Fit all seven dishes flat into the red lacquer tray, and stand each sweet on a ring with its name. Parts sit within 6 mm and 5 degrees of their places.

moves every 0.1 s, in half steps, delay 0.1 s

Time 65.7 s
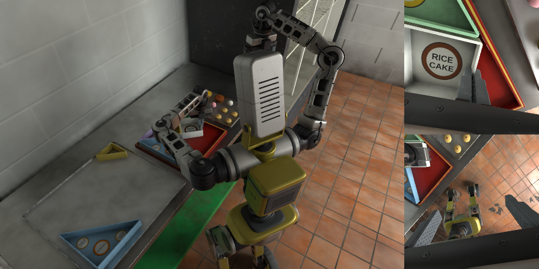C545 R556655505500600500591500541110e612628469 L494753516500600500598500519003e456702455

L500502500500500500519
hold
hold
hold
L500496500
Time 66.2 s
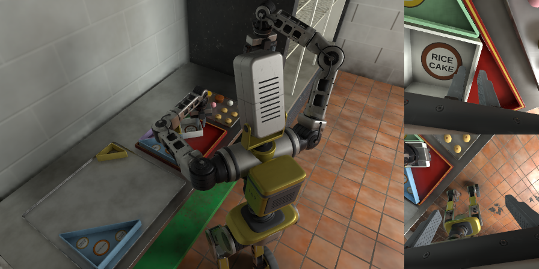C545 R556655505500600500591500541110e612628469 L494754516500600500598500519022e456702455

L500492500
L500480500
L501464498
L496454492500498500500
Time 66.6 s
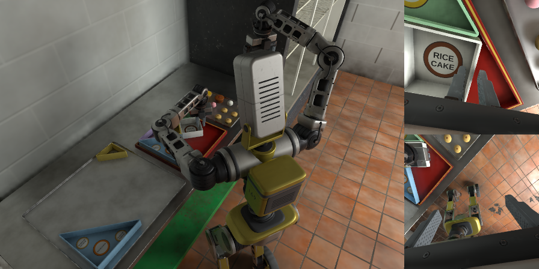C545 R556655505500600500591500541110e612628469 L494751516500600500598500519022e456701455

L487456484500494500500
L473468466500488500500
L456484444500482500500
L442494427498476499500
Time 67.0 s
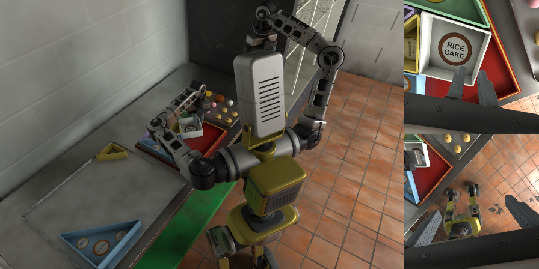C545 R556655505500600500591500541110e612628469 L489742509499600500596500527022e449697450

L437498416498474499500
L436500410498472499500
L435502409499470502500
L435502409497470500500
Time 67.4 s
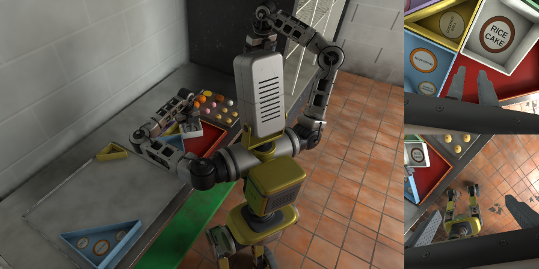C545 R556655505500600500591500541110e612628469 L475742491500600500589500546022e434699433

L435500409498472499500
L435500409498472499500
L435502409499470502500
L436502408497470500500
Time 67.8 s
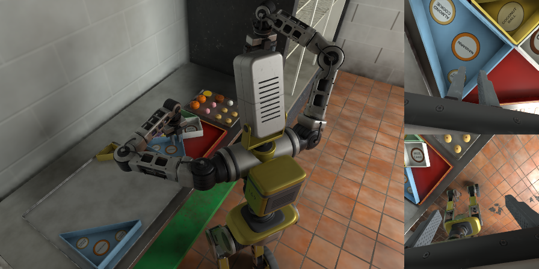C545 R556655505500600500591500541110e612628469 L461742472500600500577500564022e425699411

L437500409498472499500
L437500409498472499500
L437500409500470500500
L437500409500470500500
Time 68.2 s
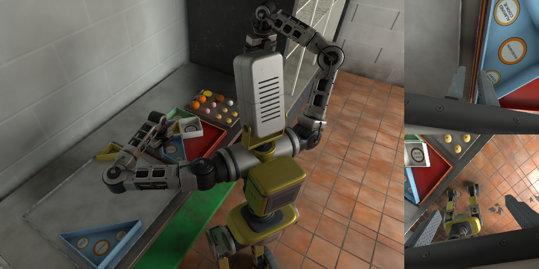C545 R556655505500600500591500541110e612628469 L448742452500600500561500579022e423697385

L437500409499472502500
L437500409497472500500
L438500407498472499500
L438500407500470500500
